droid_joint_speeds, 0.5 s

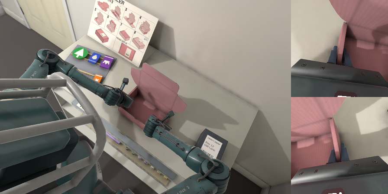R joints 81 26 -115 103 34 -65 100, 509 -89 24, 59 0 -80, 0 -100 0, 10. L joints 71 37 -103 106 28 -65 89, 512 134 26, 61 -1 -79, -1 -100 0, 16. Torso joints 424. Base. Camera 65 -217 968, 46 26 -85, 62 -78 9

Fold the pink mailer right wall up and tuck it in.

[0.02, -0.02, -0.03, -0.01, -0.01, 0.01, 0.03, 0.78, 0.00, 0.00, 0.00, 0.00, 0.00, 0.00, 0.00, 0.85, 0.000, 0.000, 0.000, 0.000]
